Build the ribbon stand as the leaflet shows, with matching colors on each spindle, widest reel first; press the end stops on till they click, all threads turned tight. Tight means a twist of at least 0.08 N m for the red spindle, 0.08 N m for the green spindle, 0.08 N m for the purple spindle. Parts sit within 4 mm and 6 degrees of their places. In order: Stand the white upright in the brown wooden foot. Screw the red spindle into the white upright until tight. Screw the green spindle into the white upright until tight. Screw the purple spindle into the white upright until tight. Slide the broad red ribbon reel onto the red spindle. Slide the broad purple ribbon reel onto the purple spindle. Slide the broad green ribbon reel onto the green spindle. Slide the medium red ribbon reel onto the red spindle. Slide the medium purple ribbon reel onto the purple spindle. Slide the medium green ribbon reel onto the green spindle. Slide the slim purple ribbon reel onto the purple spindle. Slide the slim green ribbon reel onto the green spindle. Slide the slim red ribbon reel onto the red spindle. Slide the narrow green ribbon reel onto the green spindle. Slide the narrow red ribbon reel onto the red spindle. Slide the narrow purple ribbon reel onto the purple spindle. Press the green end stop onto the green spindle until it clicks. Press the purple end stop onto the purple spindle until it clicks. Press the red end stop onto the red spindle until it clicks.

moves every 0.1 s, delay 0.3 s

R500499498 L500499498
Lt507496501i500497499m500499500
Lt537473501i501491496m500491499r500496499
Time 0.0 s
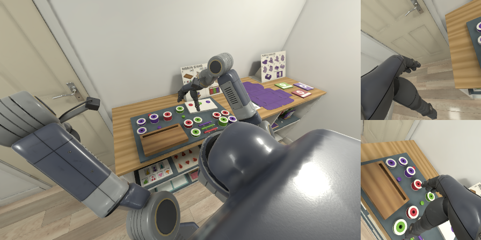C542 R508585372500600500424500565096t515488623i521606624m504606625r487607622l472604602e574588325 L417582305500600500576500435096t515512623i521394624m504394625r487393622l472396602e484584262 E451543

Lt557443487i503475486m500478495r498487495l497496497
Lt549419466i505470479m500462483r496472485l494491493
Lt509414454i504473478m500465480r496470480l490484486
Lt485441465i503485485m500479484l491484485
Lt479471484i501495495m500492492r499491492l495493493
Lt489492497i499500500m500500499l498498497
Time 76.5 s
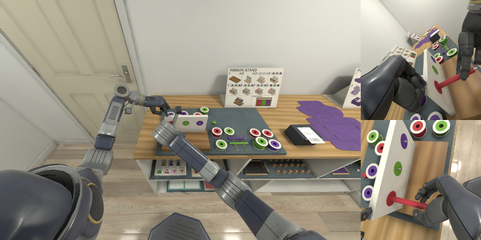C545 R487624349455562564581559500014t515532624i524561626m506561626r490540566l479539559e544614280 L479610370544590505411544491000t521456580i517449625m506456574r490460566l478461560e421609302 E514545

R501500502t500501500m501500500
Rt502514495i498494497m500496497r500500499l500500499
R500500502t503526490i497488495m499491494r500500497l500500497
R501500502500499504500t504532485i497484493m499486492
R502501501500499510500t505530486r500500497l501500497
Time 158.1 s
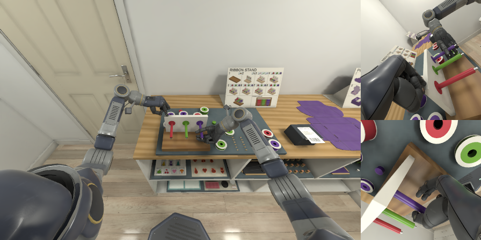C545 R523631351402521499521598501036t515521624i524571626m506572625r490540566l478539560e586608277 L479610370544590505411544491000t521456580i517450625m506456574r490460566l478461560e420609302 E514545

R521505501t501515499m500515502
R522502501t501518499m500515502
R522500501t501521499m500513502
R522498501t501524498m500510501e510495498 Li501503498
R520494501t501527497
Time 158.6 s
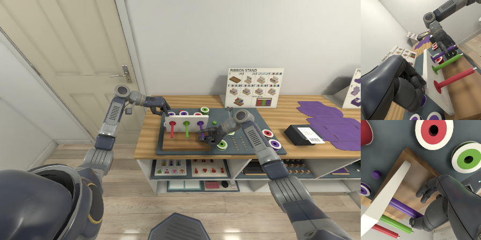C545 R527632352402522499522598502043t515511625i524571626m506566624r490540566l478539560e587608277 L479610370544590505411544491000t521456580i516448626m506456574r490460566l478461560e421609302 E514545

R508486501t502526496m500496500
R489479501t501506498m500492499 Li500502499
R472493499t499491501 Li500500499
R465513499t499487502
R480529500t499491501
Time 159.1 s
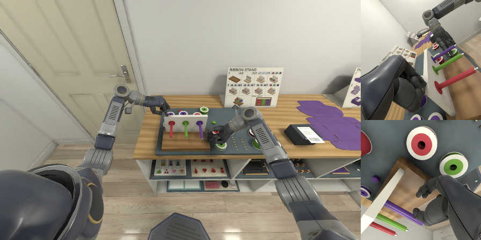C545 R533628352402521499521598501026t516534623i524571626m506579626r490540566l478539560e589606276 L479610370544590505411544491000t521456580i517451625m506456574r490460566l478461560e420608302 E514545

R500533501 Li500500499
R510521500
R513514500t502508500
R517509501t502512500m500512502
R521505501t502515499m500514502
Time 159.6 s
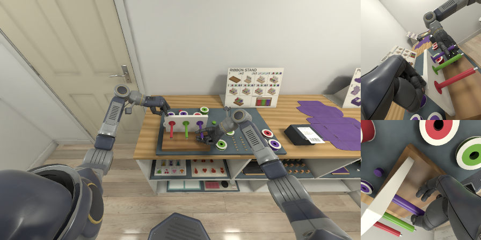C545 R524633352402521499521598502039t513513624i524571626m506563624r490540566l478539560e585609277 L479610370544590505411544491000t521456580i517450625m506456574r490460566l478461560e421609302 E514545

R521502501t502518499m500515502
R522500501t501521499m500513502e509496498
R523498501t501524498m500510501
R521494501t501526497 Li500503498
R507486501t502526496m500496500
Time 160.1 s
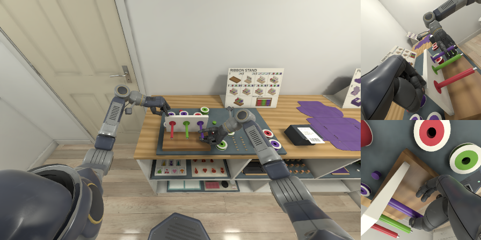C545 R528632352402522499522598502046t515510625i524571626m506570625r490540566l478539560e587608276 L479610370544590505411544491000t521456580i516448626m506456574r490460566l478461560e421609302 E514545

R488479501t500506498m500492499 Li500502499
R472493499t499491501 Li500500499
R465513500t499488502
R480529500t499491502
R500532500t500495501 Li500500499
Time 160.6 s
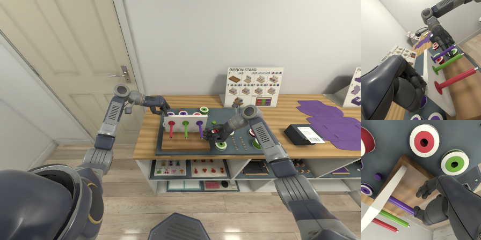C545 R531625351402521499521598501023t516535622i524571626m506575626r490540566l478539560e589605276 L479610370544590505411544491000t521456580i517451625m506456574r490460566l478461560e420609302 E514545

R511521500
R514514500t501508499e505500497
R517509501t502513499m500512502 Li500501499
R520505501t501515499m500514502
R521502501t501518499m500515502
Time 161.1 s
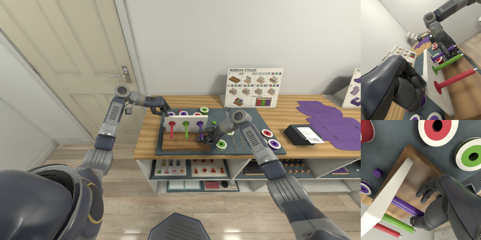C545 R524633352402521499521598503040t514512625i524571626m506562624r490540566l478539560e585609277 L479610371544590506411544491000t521456580i517449625m506456574r490460566l478461560e421609303 E514545

R522500501t501521498m500513501
R523497501t501524498m500510501
R522496501t501526496m500505500 Li500503498
R514499501t502526496m500496500
Rt500505499m500493500 Li500502499
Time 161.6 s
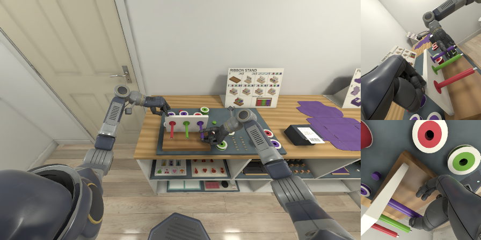C545 R531631352402522499522598501049t515510625i524571626m506577626r490540566l478539560e589607276 L479610370544590505411544491000t521456580i517448626m506456574r490460566l478461560e421609302 E514545

Rt499491502m500493500
R500499499t499488502 Li500500499
R499498500t499491501
R493488500 Li500500499
R485480500t500498500
